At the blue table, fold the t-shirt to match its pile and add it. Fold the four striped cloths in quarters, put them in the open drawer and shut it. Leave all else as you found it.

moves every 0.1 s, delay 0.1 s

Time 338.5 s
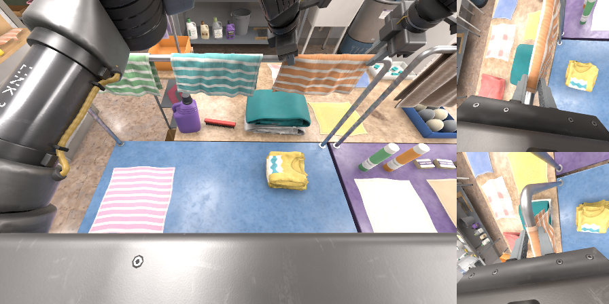C558 R607569379500591542498542409022e631504293 L549569380544582537499542409022e466516323 E500558

R499495497 L500496498501500500497
R499495497 L499496498
L499496498
R500498498500500500497 L499496498
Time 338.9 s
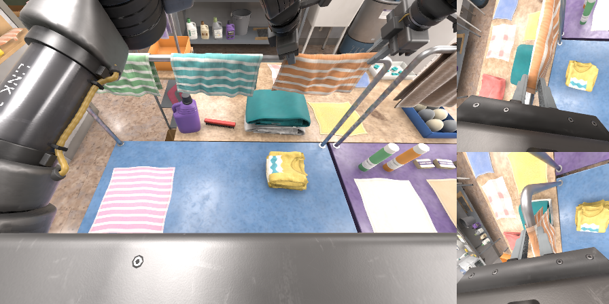C558 R607568378500591542498542409019e631503293 L549568379544582537499542409022e466515323 E500558

R500498499 L500497499
R500497499 L500498499500500500497
hold
R500498500500500500497 L500499500500500500497
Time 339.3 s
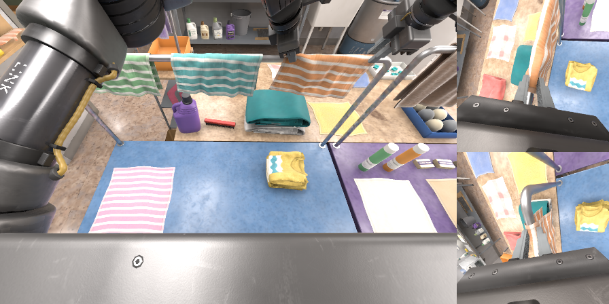C558 R607567378500591542498542409017e631503293 L549567379544582538499542409018e466514323 E500558

L500499499
R499498499500500500497 L499500500500500500497
L500500500
R500499500500500500497 L500500500500500500497
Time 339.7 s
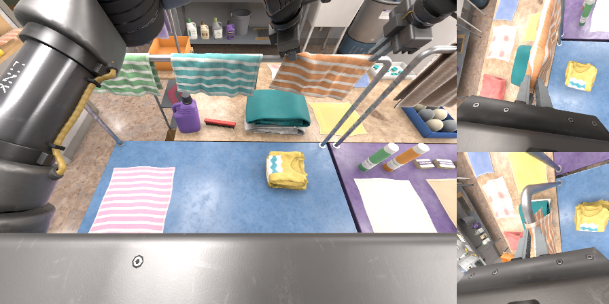C558 R607566378500591542498542409011e631502292 L549566379544582538499542409013e465514323 E500558

R500500500
R500501500500500499497
L499501501500500500497
R500500501500500500500
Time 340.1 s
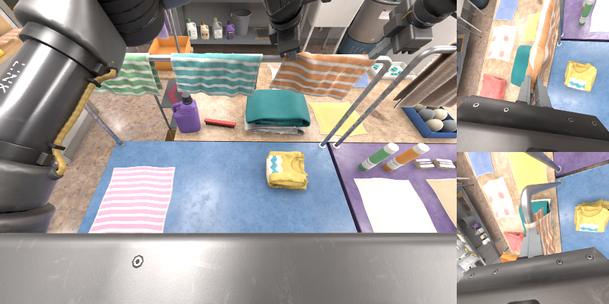C558 R607566378501591542499542409000e631502292 L549566378544582537499542409006e465514323 E500558

L500500501500500500497
hold
R500501501 L499500505
hold
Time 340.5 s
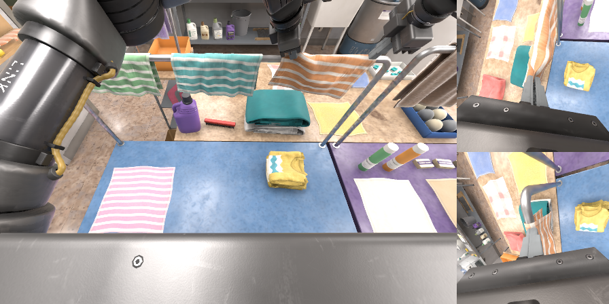C558 R607566378500590543499543410000e631502293 L549566378544582537499542409002e465514323 E500558

hold
L499501501500500500507
hold
hold
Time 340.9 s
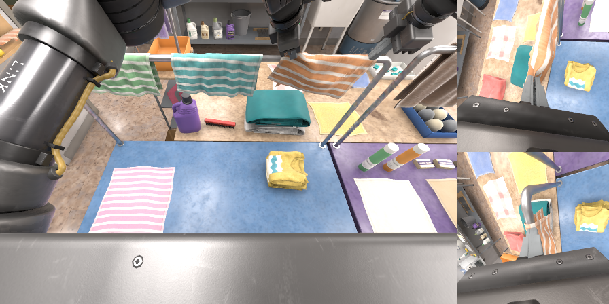C558 R608566378500591542499542409000e632502292 L549566378544582537499542409002e465514323 E500558

L500501502
hold
hold
hold
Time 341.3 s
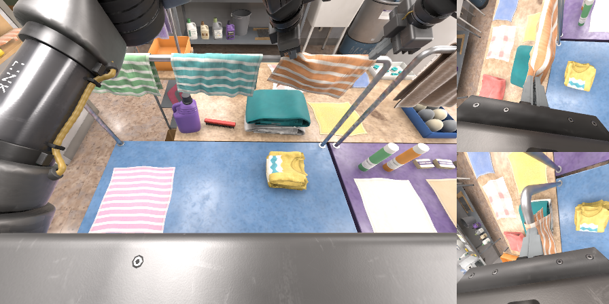C558 R608566378500591542499542409000e632502292 L549566378544582537499542409002e466514323 E500558

hold
hold
hold
hold
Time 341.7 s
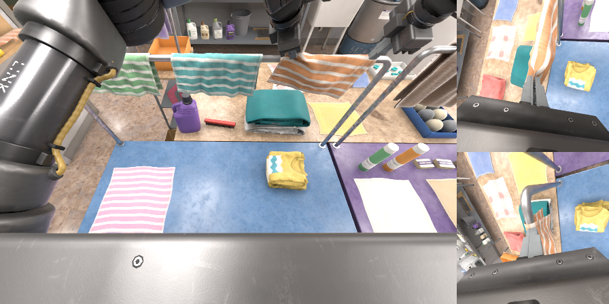C558 R608566378500591542499542409000e632502292 L549566378544582537499542409002e466514323 E500558

hold
hold
hold
hold
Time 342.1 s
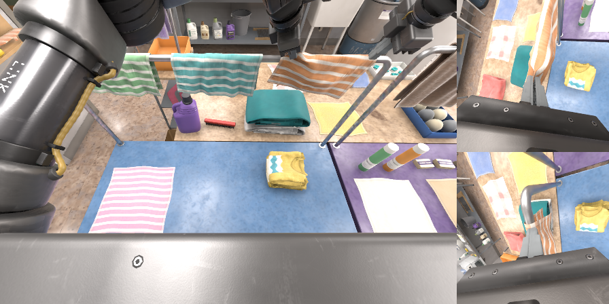C558 R608566378500591542499542409000e632502292 L549566378544582537499542409002e466514323 E500558

hold
hold
hold
R499497500506500499500
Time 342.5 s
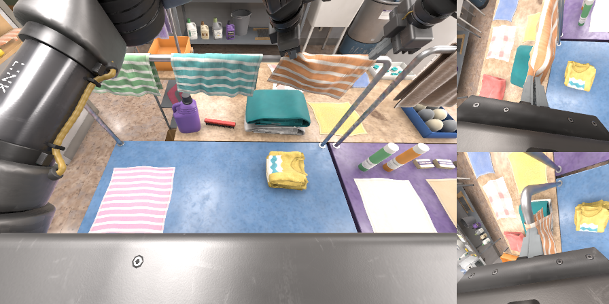C558 R608566378500591542499542409000e632502292 L549566378544582537499542409002e466514323 E500558

R498495498511500499517
R499494495514500499500
R500495494515500500500
R500497495515499500500
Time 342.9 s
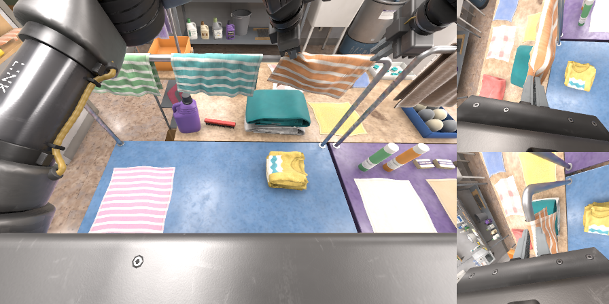C558 R607564376502583556499556417017e637504287 L549566378544582537499542409002e466514323 E500558

R499500496515499500500
R499501498515500500500
R499503498515500500500
R500503498515500500500
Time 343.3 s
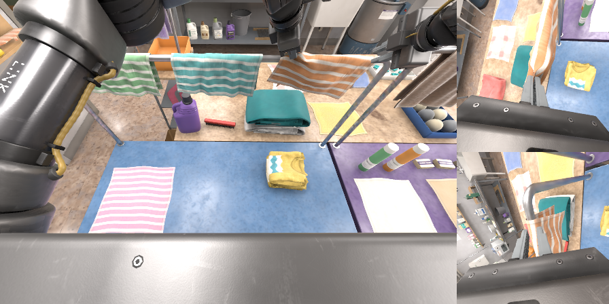C558 R607564375501569572500572431017e645511279 L549566378544582537499542409002e466514323 E500558

R500503498515500500500
R500503499515500500500
R499504499515499500500
R499504500515499500500
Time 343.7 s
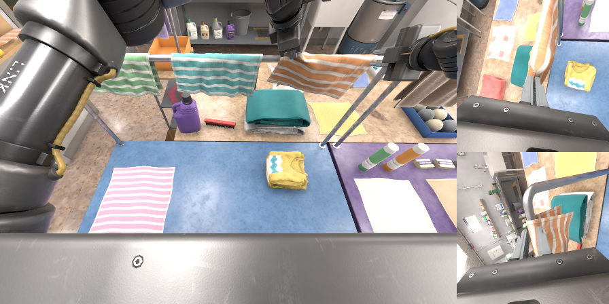C558 R607565374501552585500585448017e651520273 L549566378544582537499542409002e465514323 E500558

R500504501515500500500
R500504502515500500500
R499505502515499500500
R500504501514500500500
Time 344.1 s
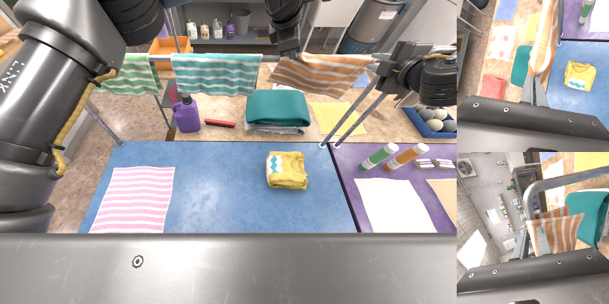C558 R607567374501533594500594467017e655531267 L549566378544582537499542409002e465514323 E500558

R501503501511500500500e503514494
R500501501506500500500
R499499501
hold
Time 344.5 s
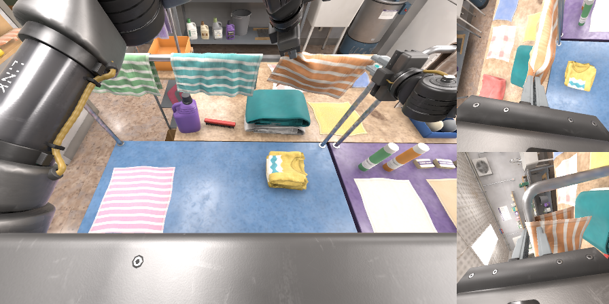C558 R607568374502521598500598479017e657538264 L549566378544582537499542409002e465514323 E500558

hold
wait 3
R500501502
hold
hold
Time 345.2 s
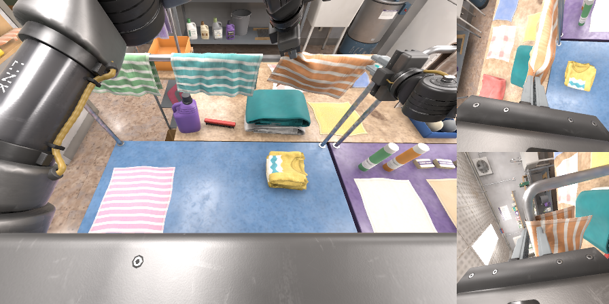C558 R607568374501521598500598479017e657538264 L549566378544582537499542409002e466514323 E500558

hold
R499502504
R500503507e498496506
R500503508
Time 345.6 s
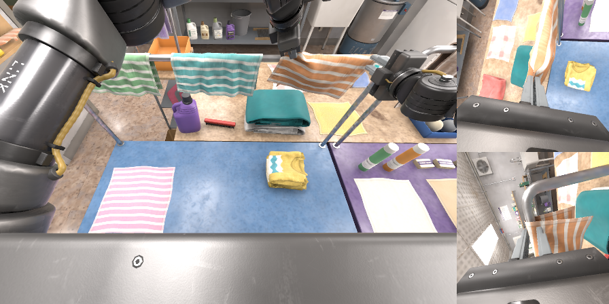C558 R607568375501521598500598479017e657538265 L549566379544582537499542409002e466514323 E500558

R500501507
hold
hold
hold
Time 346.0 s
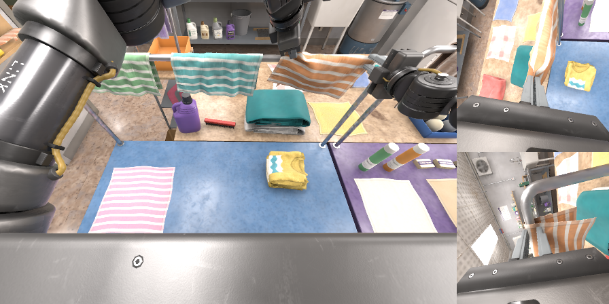C558 R607569377501521598500598479017e656536267 L549566378544582537499542409002e466514323 E500558

R500500501
R500500502
R499501503
R499501503
R500501503
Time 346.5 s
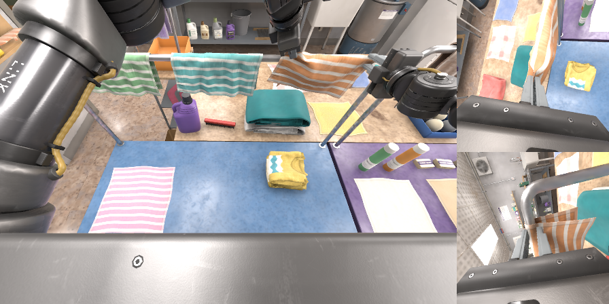C558 R607569378501521598500598479017e656536268 L549566379544582537499542409002e466514323 E500558

hold
hold
R500502503
L500501501
hold
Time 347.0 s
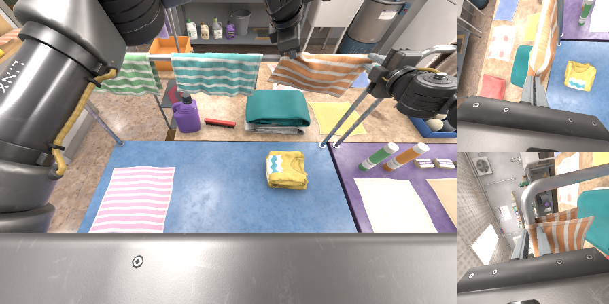C558 R607569378501521598500598479017e656536268 L549566379544582537499542409002e466514323 E500558

R500502504
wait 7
R500501504
R500501504500500500496
hold
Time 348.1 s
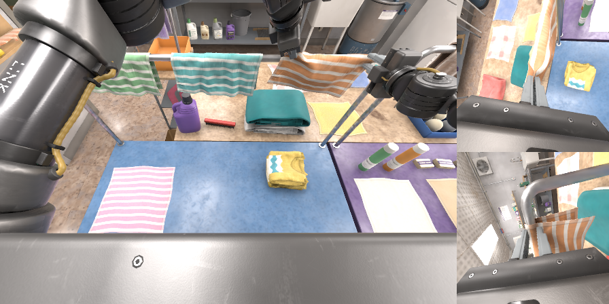C558 R607569378501521598500598479017e656536269 L549566379544582537499542409002e465514323 E500558

hold
hold
hold
R501502504
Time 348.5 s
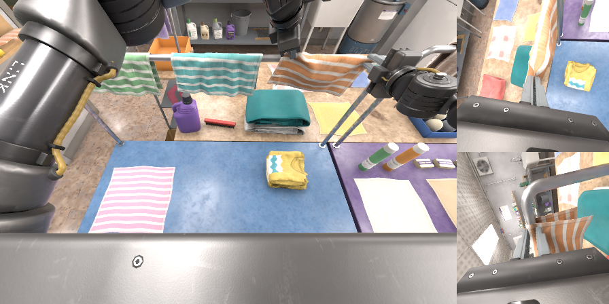C558 R607569378501520598500598480014e656536269 L549566379544582537499542409002e466514323 E500558

R501502504499500500496
hold
hold
R500502504500500500500
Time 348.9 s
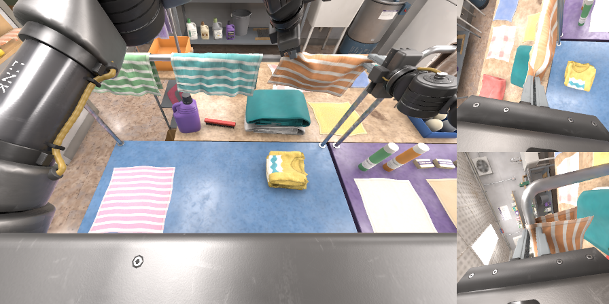C558 R607569378501521598500598479014e656536268 L549566378544582537499542409002e466514323 E500558

hold
hold
R500502505500500500497
hold
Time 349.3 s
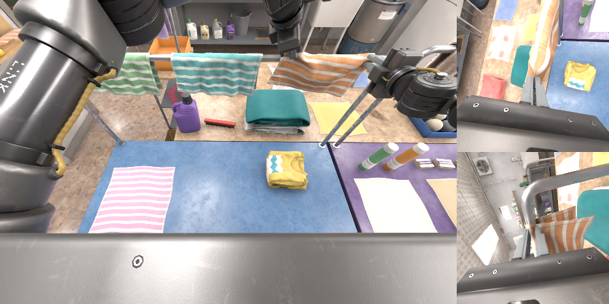C558 R607569378501521598500598479011e656536268 L549566379544582537499542409002e465514323 E500558

R500502505
hold
R500502505499500500497
hold
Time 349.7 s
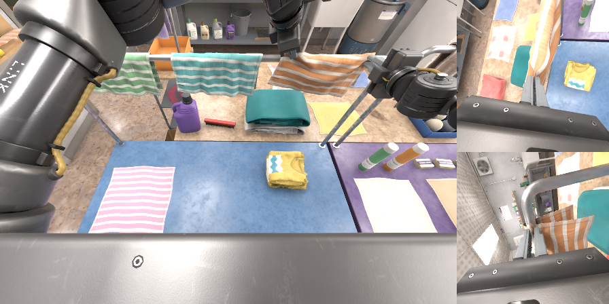C558 R607569377501520598500598480008e656537268 L549566379544582537499542409002e466514323 E500558

R500502505500500500505
hold
R500501503
hold
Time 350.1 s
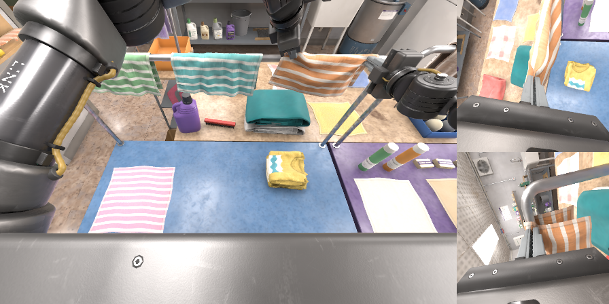C558 R607569377501520598500598480003e656537268 L549566379544582537499542409002e466514323 E500558

hold
hold
hold
hold
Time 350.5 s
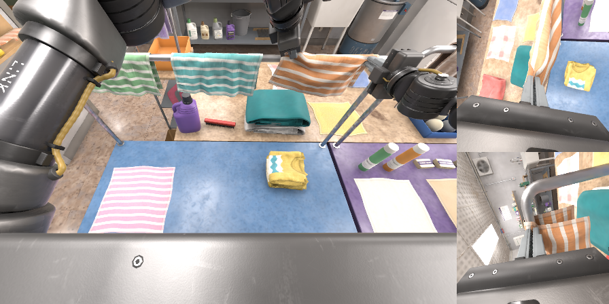C558 R607569377501520598500598480003e656537268 L549566378544582537499542409002e466514323 E500558

hold
hold
hold
hold
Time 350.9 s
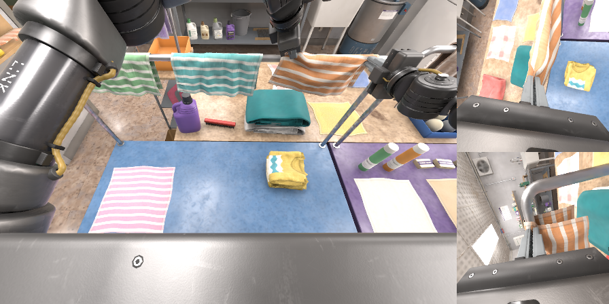C558 R607569377501521598500598479003e656537268 L549566378544582537499542409002e466514323 E500558

hold
hold
hold
hold
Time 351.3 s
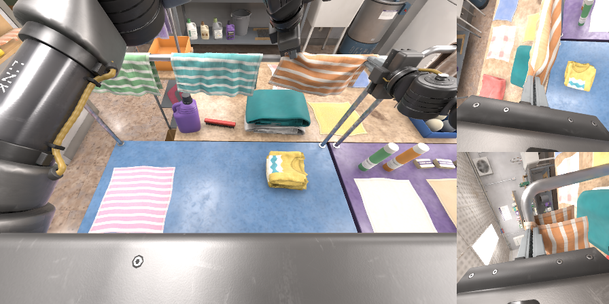C558 R607569377501521598500598479003e656537268 L549566378544582537499542409002e466514323 E500558

hold
R500501503499500500497
hold
R500501504
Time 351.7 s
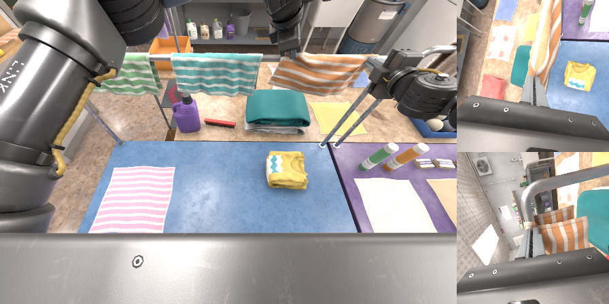C558 R607569377501521598500598479003e656537268 L549566378544582537499542409002e466514323 E500558

hold
hold
hold
R500501504500500500506
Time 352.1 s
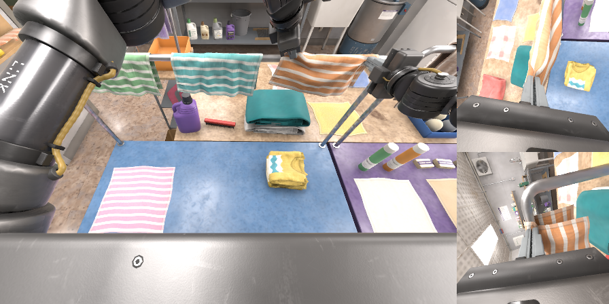C558 R607569377501521598500598479001e656536268 L549566379544582537499542409002e466514323 E500558

hold
hold
hold
hold
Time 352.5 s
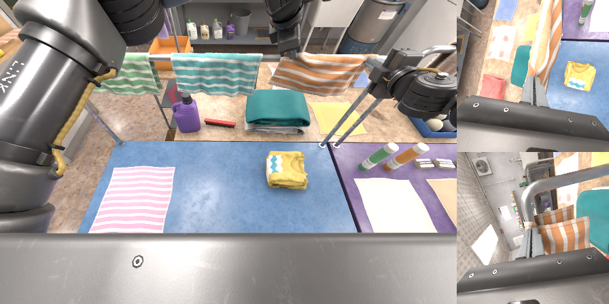C558 R607569377501521598500598479002e656536268 L549566378544582537499542409002e466514323 E500558

hold
hold
hold
hold
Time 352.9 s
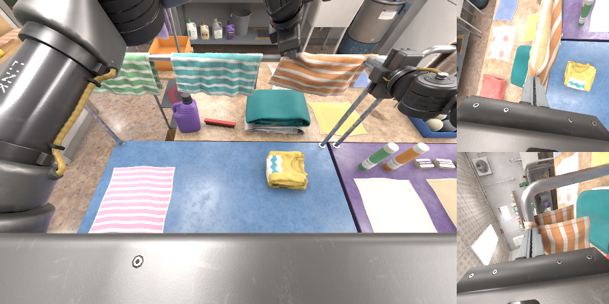C558 R607569377501521598500598479002e656536268 L549566378544582537499542409002e466514323 E500558

R500499500 L500498500499500500500
R499496497498500500500 L499495498498500501500
R499493494495500500500e501496496 L499492495498499501500
R499490491492500501500e500490497 L499490492498499501500
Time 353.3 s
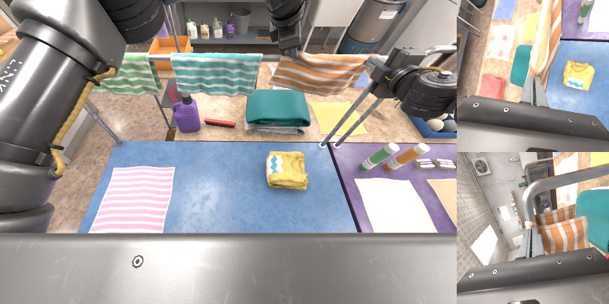C558 R607568376501523597500597477002e656536266 L549564377543583536498541409002e466513322 E500558

R500488489490501501500e498485500 L498488490498500501500
R500487489489501501500 L498487489498500501500
R499485490489501500500 L498486489498500501500
R499484491489501500500 L498485489498500502500
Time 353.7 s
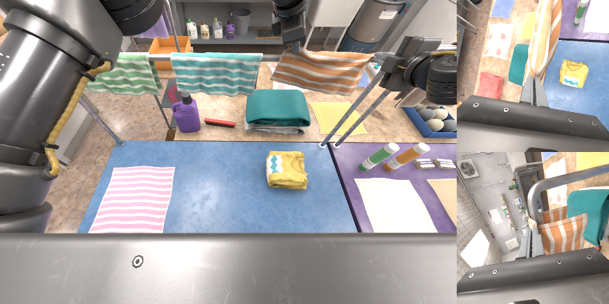C558 R607563372501536593498593464002e656531266 L549559374542584534499538408002e467509321 E500558

R500483491490501500500 L497485489498499502500
R500481490490501501500 L497484487498499501500
R499481487489501501500 L496484485498500501500e495485494
R497483486489501500500 L495486483498500501500e494482494
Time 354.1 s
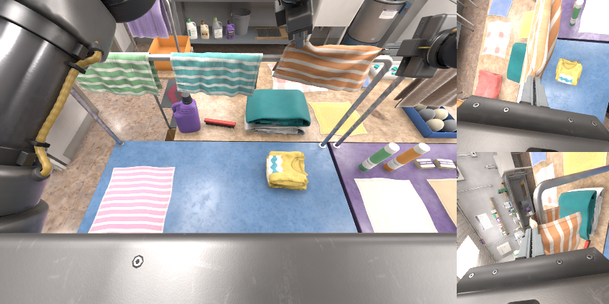C558 R607555368501549587497587451002e653522267 L548553369540586532499536407002e467504318 E500558

R496487484490501500500 L494491481498500501500e492485495
R496491483490501501500 L493493480498500501500e489487496
R495493480490501501500 L492495479498499501500e487487497
R493493478490501501500e492477496 L491495477498499501500e487487497
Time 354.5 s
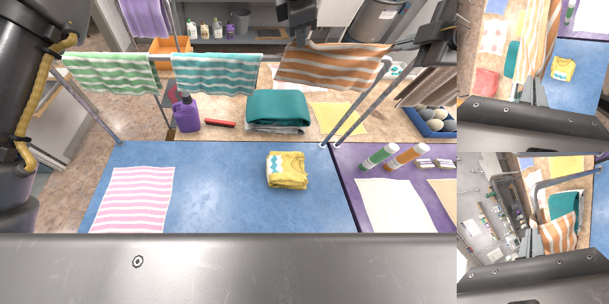C558 R605550361502561579495579439002e651513267 L545549361539587530498533406002e464498316 E500558

R492494475490501500500e492477495 L490497476497500502500e486487496
R491495474489501500500 L489497476e487487495
R490497477489501501500 L489498478498500501500e488489497
R491499479489500501500 L490501480498499501500
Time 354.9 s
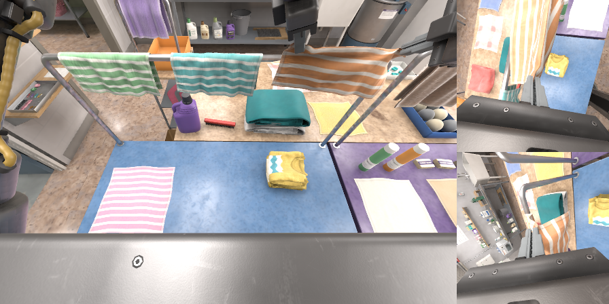C558 R602548351502571570494570429002e648505266 L541548352537589528498531405002e458493315 E500558

R492503482490500501500 L491503482497499501500
R493506484490501501500 L492506484497500502500
R492508485490501501500 L492509485
R492509485490501501500 L492510486498500501500e491498500
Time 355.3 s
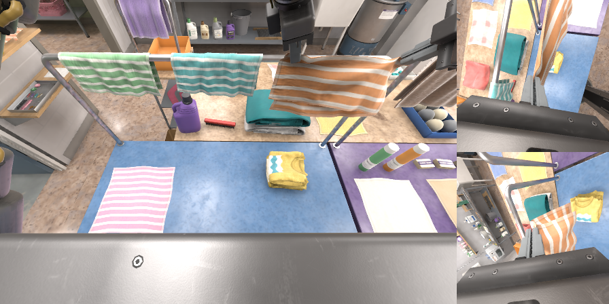C558 R599550343502581559492559420002e645501266 L538550344535590525498528404002e454492315 E500558

R492511486490500501500 L491511486498499501500e492495498
R492513487490500501500 L491512486498499501500e493497499
R493514489490500500500e492490505 L492514488498500501500e494502503
R494514490490501500500 L494514491497500502500
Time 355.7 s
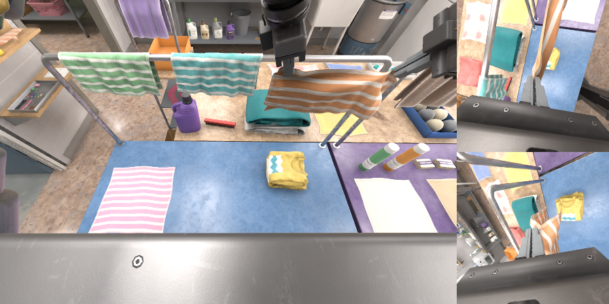C558 R596555338501588547491547412002e643498269 L535555339534591524499525403002e451491315 E500558

R494512492492501501500 L494513492
R495513493494500501500 L494512493498499501500
R496511494 L495510493498499501500
R496509494499500500500 L496509494498500502500
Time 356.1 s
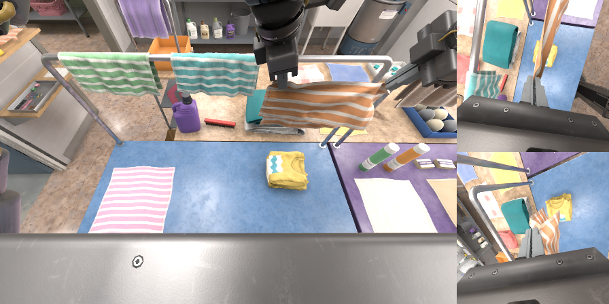C558 R593560335500593538491538408002e641496270 L532560335532592521499522403002e449493316 E500558

R497505495 L498505496
R499502498 L499502498
hold
hold
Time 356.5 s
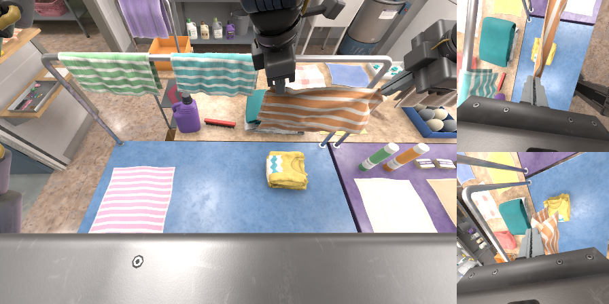C558 R592562333500593538490537408002e641496271 L531562334531593520499521402002e449494317 E500558

hold
hold
hold
hold
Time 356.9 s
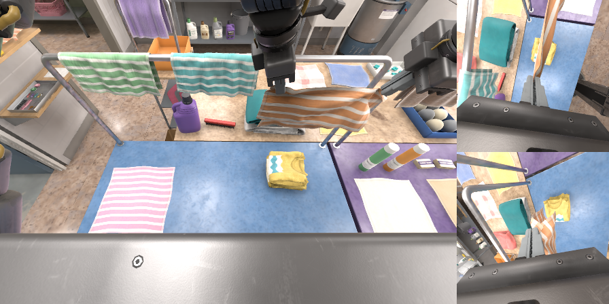C558 R592562333500593538490537408002e641497271 L531562334531593520499521402002e449494317 E500558

hold
hold
hold
hold
